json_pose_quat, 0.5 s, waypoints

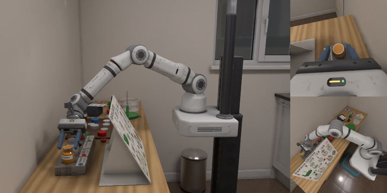R 671 462 105, 5 77 -63, 100 -7 -2, 55. Base. Camera 389 1484 513, -3 -98 -19, -100 3 1
{"arm": {"position": [0.671, 0.462, 0.105], "rotation": [0.297, -0.664, -0.613, -0.309], "gripper": 0.055}, "base": [0.000, 0.000, 0.000]}

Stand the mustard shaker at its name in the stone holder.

{"arm": {"position": [0.672, 0.394, 0.138], "rotation": [0.283, -0.690, -0.583, -0.322]}}
